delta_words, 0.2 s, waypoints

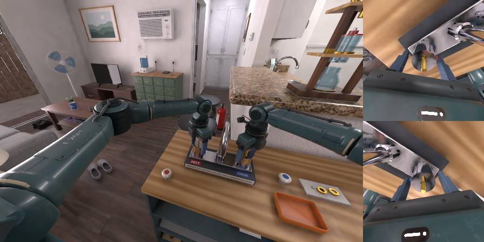R 270 405 386, -1 100 1, 89 1 45, 72. L 77 406 448, 0 100 0, 45 0 -89, 72. Base. Camera 494, 0 51 86, 100 0 0

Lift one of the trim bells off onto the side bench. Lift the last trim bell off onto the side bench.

R down 10 tipaway 0 L down 9 tipaway 0 B500500500
